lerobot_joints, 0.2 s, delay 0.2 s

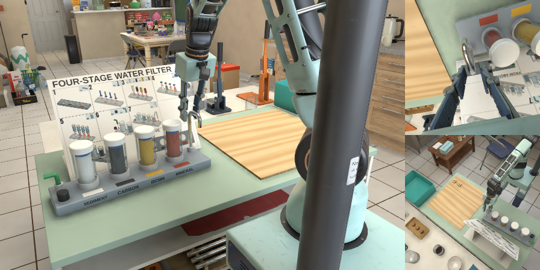R joints -36 17 -41 108 18 45 -18, 537 16 159, 26 2 -97, -8 100 0, 30. Torso joints 346. Base. Camera -300 415 483, 81 -43 -39, -47 -88 -2
{"j1.pos": -35.8, "j2.pos": 17.0, "j3.pos": -40.5, "j4.pos": 107.9, "j5.pos": 18.2, "j6.pos": 45.1, "j7.pos": -17.7, "grip.pos": 22, "t1.pos": 346.4, "forward.pos": 0.0, "left.pos": 0.0, "turn_left.pos": 0.0}

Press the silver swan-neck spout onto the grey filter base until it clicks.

{"j1.pos": -40.0, "j2.pos": 8.4, "j3.pos": -42.7, "j4.pos": 106.2, "j5.pos": 9.5, "j6.pos": 53.3, "j7.pos": -10.7, "grip.pos": 58, "t1.pos": 346.4, "forward.pos": 0.0, "left.pos": 0.0, "turn_left.pos": 0.0}
